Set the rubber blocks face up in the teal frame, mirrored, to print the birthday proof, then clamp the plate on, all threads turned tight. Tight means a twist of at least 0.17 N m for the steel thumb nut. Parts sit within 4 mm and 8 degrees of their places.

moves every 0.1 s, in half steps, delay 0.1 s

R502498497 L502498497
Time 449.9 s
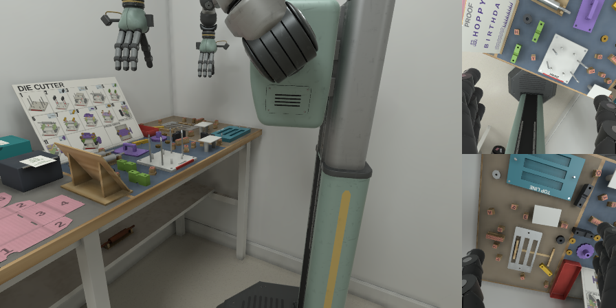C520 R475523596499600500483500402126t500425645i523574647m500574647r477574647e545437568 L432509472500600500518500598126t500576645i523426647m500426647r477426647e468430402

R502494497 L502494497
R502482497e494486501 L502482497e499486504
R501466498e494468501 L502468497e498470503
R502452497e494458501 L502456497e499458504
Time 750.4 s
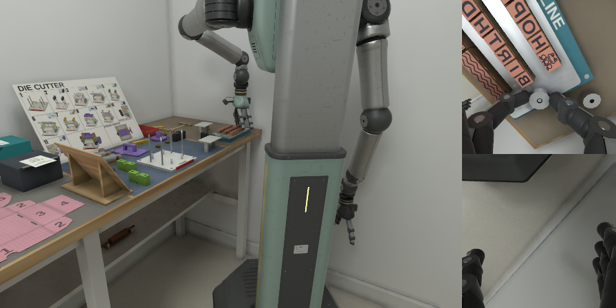C520 R634693532506600502479499598126t500425645i523574647m500574647r477574647e627552493 L513586604499600499463500593021t500521645i523406636m500482646r477406637e459477574

L501498498502388501500m500499500
L498500499502380501500t500501500i500499499m500498500
L497500498502380501500t500501500
L498498499502384501500t500499500m500501500e493522492
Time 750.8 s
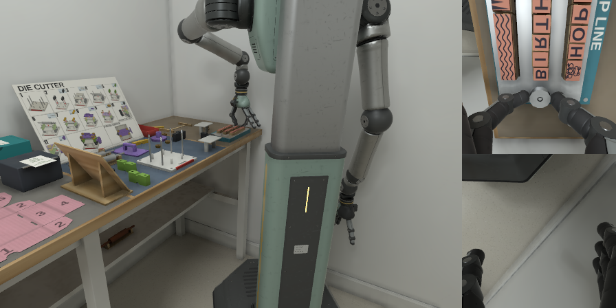C520 R634693532506600502479499598126t500425645i523574647m500574647r477574647e627553492 L514586604499600499411500545024t500522645i523405636m500481646r477404635e457482573

L498498499500412500500t500498500i500496497m500501500r500498498
L500498500500452500500t500499500i500491493m500500501r500494494
L500500497500516500500m500501500
L500500497500580500500t500495498i500495496m500509497r500497498
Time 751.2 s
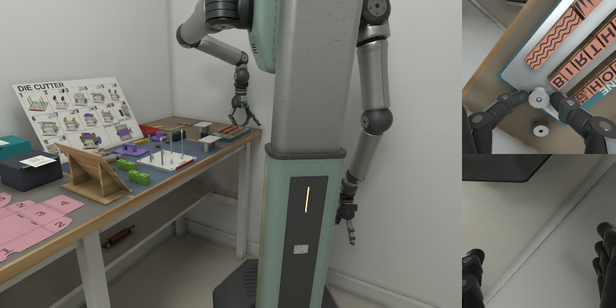C520 R634693532506600502479499598126t500425645i523574647m500574647r477574647e627553492 L514586604500600499401499483023t500522645i523403635m500481646r477403633e456486571

L500498497500612500500t500488496i500501501m500517493r500504503
L500498497498618499500t500487495i500506504m500519492r500506505e510468510
L500498497498620499500t500489496i500508506m500517493r500506505
L500498497498618499500t500491497i500505504m500513495r500505504
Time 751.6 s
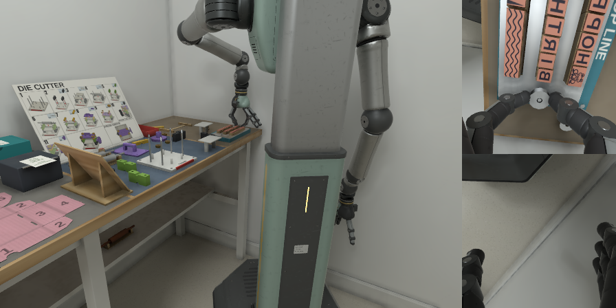C520 R634693532506600502479499598126t500425645i523574647m500574647r477574647e627553492 L514586604499600499415500552018t500520644i523401633m500484645r477402633e457481573

L500496497498590499500t500496499i500498499m500506498r500501500
L500498497500550500500t500501500i500496497m500499500r500497498
L500498497501484498500i500495496
L501498498503420500500t500501500m500499500e494516495
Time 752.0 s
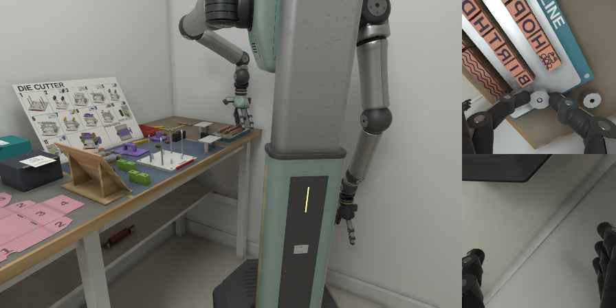C520 R634693532506600502479499598126t500425645i523574647m500574647r477574647e627553493 L513586604499600499463500593019t500520644i523403634m500483646r477405635e459477574

L500498497502388501500t500501500m500499500
L500498497502382501500m500499500r500498498
L498498499500378500500
L500498500500382500500i500497497m500499500r500496496e499526494
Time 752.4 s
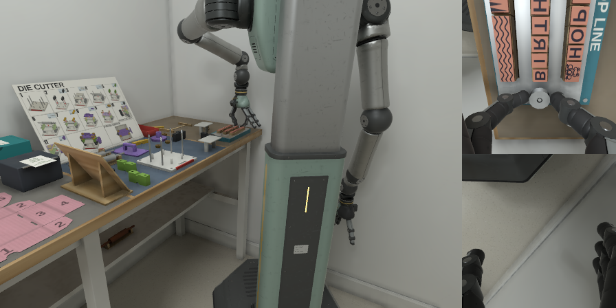C520 R634693532506600502479499598126t500425645i523574647m500574647r477574647e627553493 L514586604499600500411500546023t500522645i523401632m500481646r477401633e457482572

L498500499502412501500t500498500m500502500r500496497
L500498500502452501500t500495499i500499499m500508498r500498498
L500498497500518500500t500489496i500502502m500516494r500501501
L500498497498580499500t500484494i500505504m500524490r500505504
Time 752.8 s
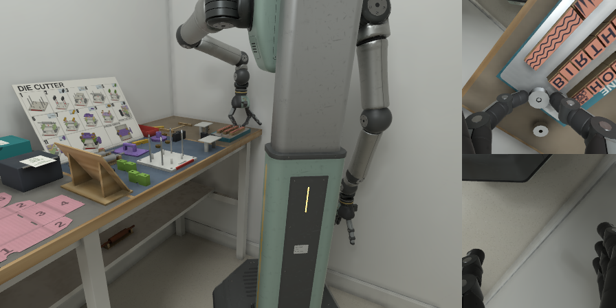C520 R634693532506600502479499598126t500425645i523574647m500574647r477574647e627552493 L514586604499600499401499483022t500521644i523401632m500481646r477400631e456486571

L500498497498610499500t500486495i500506505m500522491r500506505e506470509
L498498499500620500500t500486495i500507505r500506505
L498498499500622500500t500487496i500506504m500519493r500506505
L501498498498616499500t500490496i500503502m500516494
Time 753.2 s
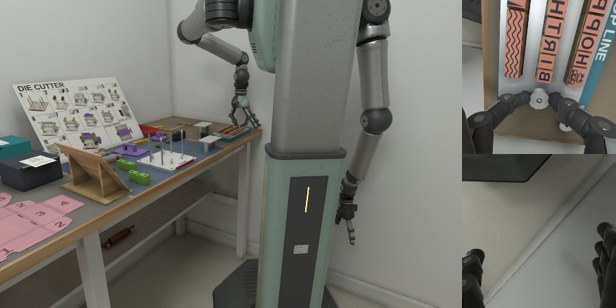C520 R634693532506600502479499598126t500425645i523574647m500574647r477574647e627553492 L514586604499600499415500552018t500520644i523406637m500483645r477405636e457481573

L501498498498590499500t500496499i500499499m500507498r500501500e510476507
L501498498498548499500t500499500i500496497m500501500r500496497
L501498498500484500500t500500499m500500499
L501500498502420501500t500500499m500500499
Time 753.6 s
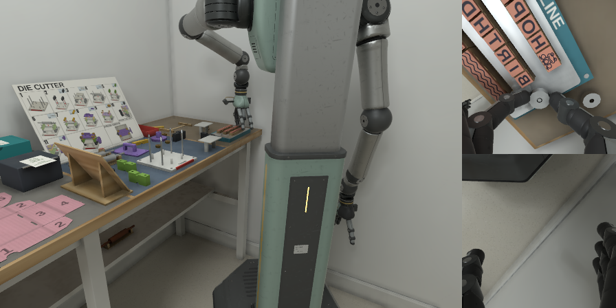C520 R634693532506600502479499598126t500425645i523574647m500574647r477574647e627552493 L513586604499600499463501593020t500521645i523409638m500482646r477408638e459477574

L500498497502388501500t500500499i500499500m500500499
L498498496502382501500t500501500m500499500e493528492
L498498499502380501500
L500498500502382501500t500501501i500492493m500499501r500493494
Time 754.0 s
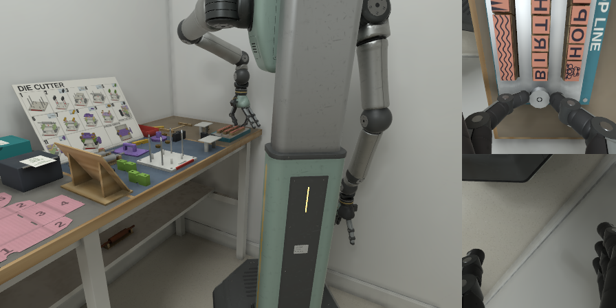C520 R634693532506600502479499598126t500425645i523574647m500574647r477574647e627552493 L514586604499600499411500546023t500522644i523406636m500481645r477404635e457482572

L498500499502410501500t500495499i500494495m500508498r500495495
L498500499502448501500t500490497i500498498m500516495r500499499
L498498499500478500500t500487496i500506505m500519493r500505504e503500502
L498498499500492500500t500492497i500506505m500514494r500506505
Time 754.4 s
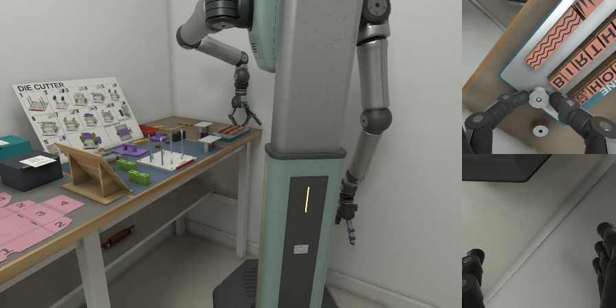C520 R634693532506600502479499598126t500425645i523574647m500574647r477574647e627552493 L514586604499600499402499482020t500520644i523401632m500482646r477400632e456487571

Lt500494499i500506505m500511497r500506505
Lt500497499i500506504m500507498r500507505
L498498499500504500500i500503502m500506498r500506504
L500498497500542500500t500494498m500512496r500503502
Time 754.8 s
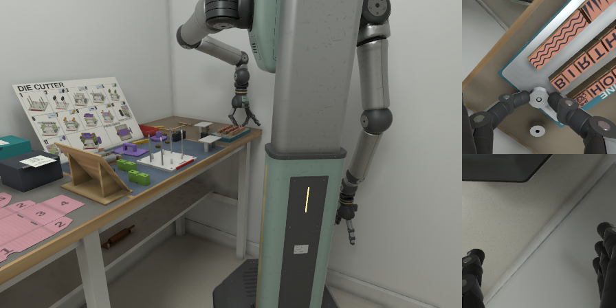C520 R634693532506600502479499598126t500425645i523574647m500574647r477574647e627553492 L514586604499600499402499479019t500519644i523408638m500483646r477407637e456486571

L500500497500588500500t500493498i500503502m500513495r500503502
L500500497498612499500i500504502m500514495r500504502e504470508
L500500497498618499500i500504503m500513495
L500498497498620499500i500503502r500504502
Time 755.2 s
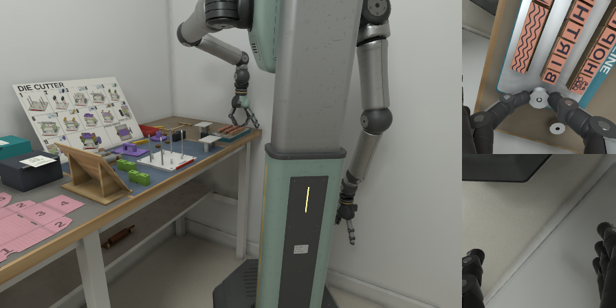C520 R634693532506600502479499598126t500425645i523574647m500574647r477574647e627553492 L514586604499600499405499532018t500519644i523411640m500483646r477412640e457483572

L500498497498618499500t500494498i500503502m500510496r500503502
L500500497498588499500t500497499i500501500m500504499r500500501
L500500497500548500500t500499500i500499499m500499500r500498499e505482504
L500498497500484500500t500501500
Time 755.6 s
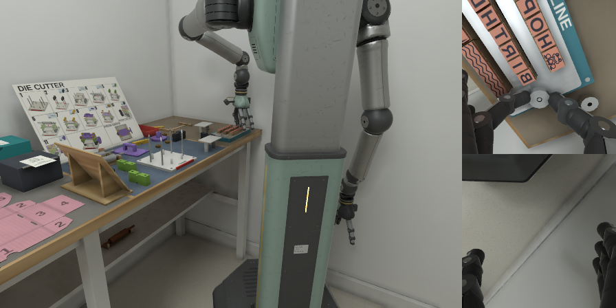C520 R634693532506600502479499598126t500425645i523574647m500574647r477574647e627553492 L514586604499600499457500590019t500520644i523415642m500483646r477415642e459478574

L502498497500420500500m500499500r500499499
L500500497502388501500t500501500m500499500
L498500499502380501500t500501500
L498498499502380501500m500499500e490524490
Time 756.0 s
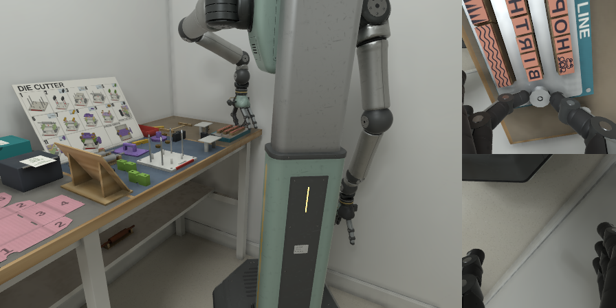C520 R634693532506600502479499598126t500425645i523574647m500574647r477574647e627553492 L514586604499600499424500565023t500522645i523413641m500481646r477414641e458480573

L498498499502384501500t500499500i500486490r500486490
L500498500502412501500i500487491r500487491
L500500500502450501500i500486489r500486489
L500500497500516500500m500502500
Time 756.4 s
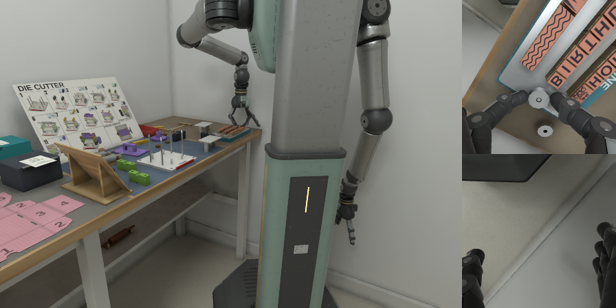C520 R634693532506600502479499598126t500425645i523574647m500574647r477574647e627553492 L514586604499600499401499489024t500522645i523404635m500480646r477404635e456486571

L500498497498580499500t500492498i500499499m500512497r500498498
L500498497498614499500t500486495i500503502m500521492r500502502e504468508
L500498497500620497500t500485494i500506505m500522491r500505504
L500498497498620499500t500489496i500506505m500516493r500506505
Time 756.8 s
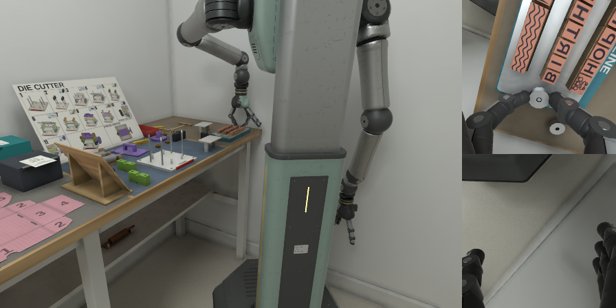C520 R634693532506600502479499598126t500425645i523574647m500574647r477574647e627553492 L514586604499600499405500532018t500519644i523402633m500483646r477402633e457483572

L500498497500616500500t500491497m500514495
L500498497500588500500t500496499i500499500m500506498r500499500e510476507
L501498496500550500500t500501500i500497498m500499500r500496497
L500498497500484500500
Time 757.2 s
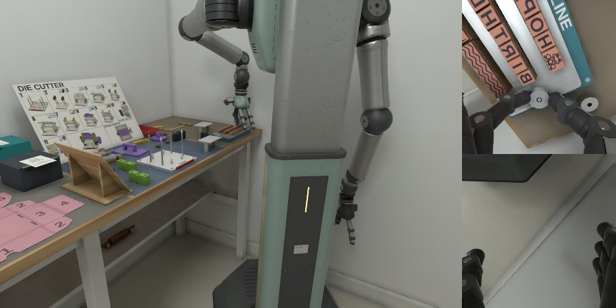C520 R634693532506600502479499598126t500425645i523574647m500574647r477574647e627553492 L514586604499600500457500590018t500519644i523407637m500483646r477407637e459477574

L500498497500420500500t500501500m500499500
L500498497502388501500m500499500
L498500499502380501500t500501500m500499500e493526492
L500498500503380500500m500499500
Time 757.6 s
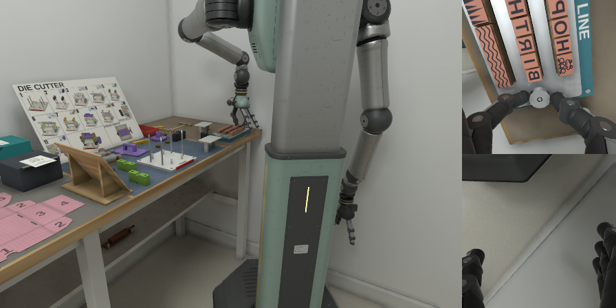C520 R634693532506600502479499598126t500425645i523574647m500574647r477574647e627553493 L514586604499600499423500564023t500522645i523404635m500481646r477403634e457481573

L500498500502382501500t500500501i500494495r500495495
L498500499502412501500r500496496
L500498500502452501500t500498500i500494495m500502500r500495496
L500498497500516500500t500493498i500499499m500511497r500498498
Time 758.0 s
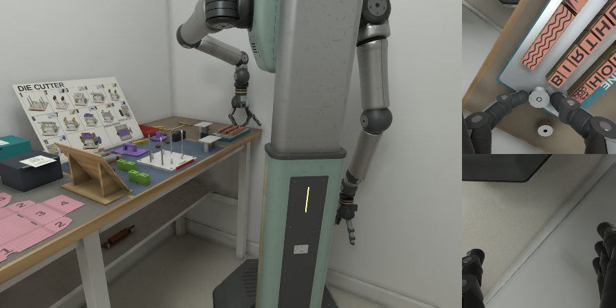C520 R634693532506600502479499598126t500425645i523574647m500574647r477574647e627553493 L514586604499600499401499489024t500522645i523401632m500480646r477402633e456486571

L500500497498580499500t500486495i500503503m500521493r500501500e502476507
L500498497498612499500t500485494i500507506m500523491r500505504
L500498497498620499500t500487495m500519492r500505504
L500498497498620499500t500490496i500508506m500516494r500504503
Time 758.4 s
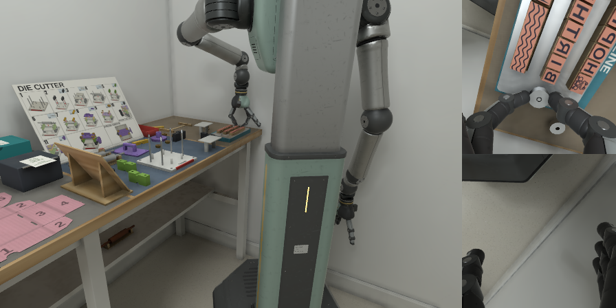C520 R634693532505600502479499598126t500425645i523574647m500574647r477574647e627553492 L514586604499600499405499532018t500519644i523401633m500483646r477405636e457483572

L500498497498618499500t500492497m500512496e513470509
L500498497498588499500t500497499i500501500m500505499r500501500
L500498497500550500500t500499500i500496497m500499500r500498499
L500498497501484498500t500501500
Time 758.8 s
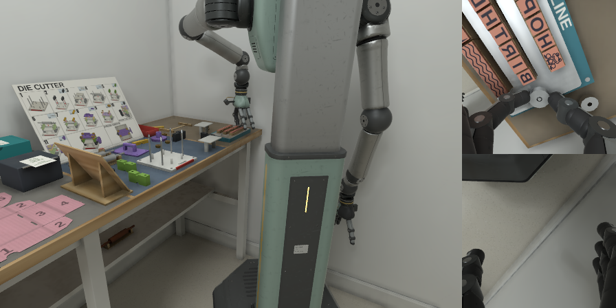C520 R634693532506600502479499598126t500425645i523574647m500574647r477574647e627552493 L514586604499600499458501591019t500520644i523409638m500483646r477409639e459477574

L500498497503420500500r500499500
L500500497502388501500t500501500m500499500r500499500
L498500499502382501500t500502500m500498500e496526495
L500498500502380501500
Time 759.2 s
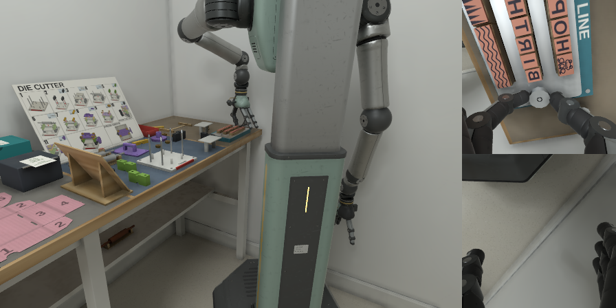C520 R634693532506600502479499598126t500425645i523574647m500574647r477574647e627552493 L514586604499600500424500565022t500521645i523404635m500481646r477407637e457481573

L500498500502382501500t500499499m500501499
L498500499500410500500t500498500i500498499m500502500r500497498
L498500499500448500500t500499500i500496497m500501500r500494495
L500498497500476500500t500501500i500494495m500499500r500491492
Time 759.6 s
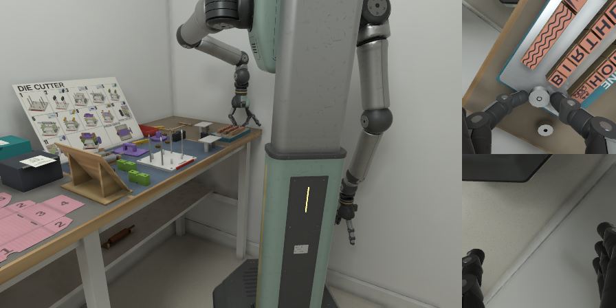C520 R634693532506600502479499598126t500425645i523574647m500574647r477574647e627553492 L514586604499600499401499489023t500522644i523403634m500481646r477407637e456486571

Lt500497499i500496496m500505499r500494495
Lt500495499i500501501m500508498r500498498
Lt500493498i500506505m500511497r500502502
L498498499500504500500t500493498m500511496r500506505
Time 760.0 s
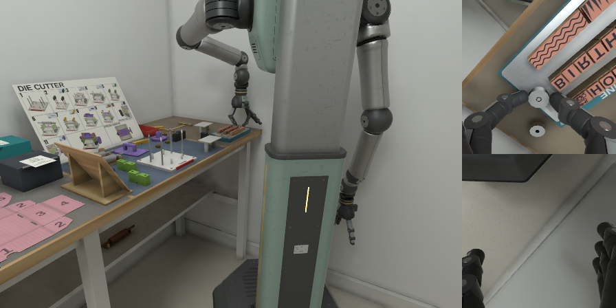C520 R634693532506600502479499598126t500425645i523574647m500574647r477574647e627553492 L514586604499600499402499479022t500521644i523399631m500481646r477401633e456487571

L498498499500540500500t500489496i500506505m500517493r500506505e504486505
L501498498500588500500i500506505m500518493r500506505
L501498498500614500500t500489496i500506504m500518493
L500498497498618499500r500503502e509472509
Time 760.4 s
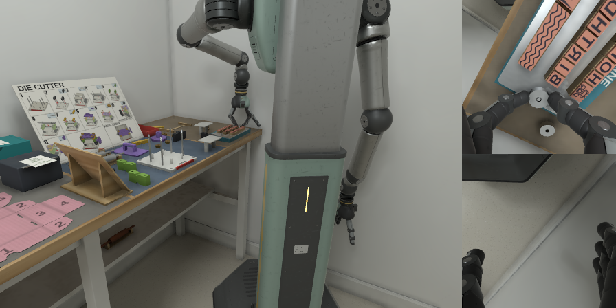C520 R634693532506600502479499598126t500425645i523574647m500574647r477574647e627553492 L514586604499600499401499511019t500519644i523406637m500482646r477407637e457485572

L500498497498620499500i500504502m500516494r500501501
L500498497498618499500t500491497i500503502m500513495
L500498497498590499500t500496499i500501500m500506498e510476507
Re500502500 L500498497498548499500t500501500i500498499m500499500
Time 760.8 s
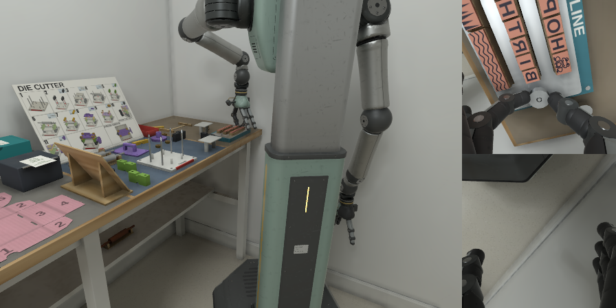C520 R634693532506600502479499598126t500425645i523574647m500574647r477574647e627553493 L514586604499600499445500584018t500519644i523412640m500483645r477411640e458479574

L501498496500484500500
L502498497503420500500t500501500m500499500
L501498498503388500500t500501500m500499500
L498500499502382501500e495526494
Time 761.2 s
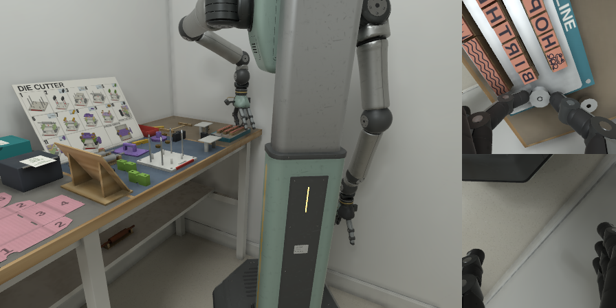C520 R634693532505600502479499598126t500425645i523574647m500574647r477574647e627553492 L514586604499600500439500580023t500522645i523410639m500481646r477411640e458479573

L498500499502380501500
L500498500502382501500i500489491m500499501r500492494
L498498499500410500500t500498500i500488491m500503500r500487489
L498498499500450500500t500494498i500493494m500509497r500490492
